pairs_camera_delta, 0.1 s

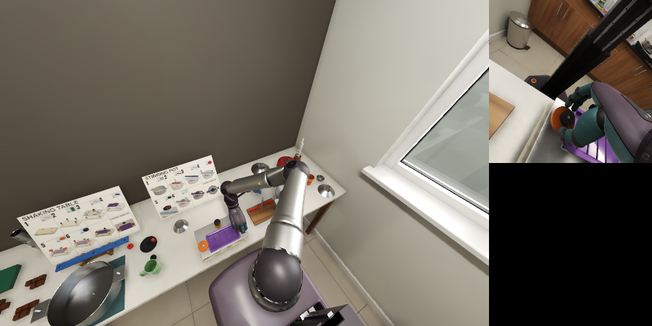R -20 341 896, 0 71 70, 44 63 -64, 37, tips 15 21 124, 24 73 125, 6 73 125, -10 40 66, -21 39 60. Base. Camera 990, 0 -71 -71

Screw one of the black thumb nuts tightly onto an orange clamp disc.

position x=-1 y=+1 z=+0 rotation rx=+0.5 ry=-25.1 rz=-25.9 grip=-1 thumb thumb_x=+0 thumb_y=+1 thumb_z=+0 index index_x=+0 index_y=+0 index_z=+0 middle middle_x=+0 middle_y=+0 middle_z=+0 ring ring_x=+0 ring_y=+0 ring_z=+0 little little_x=+0 little_y=+0 little_z=+0 | base forward=+0 left=+0 turn_left=+0.0
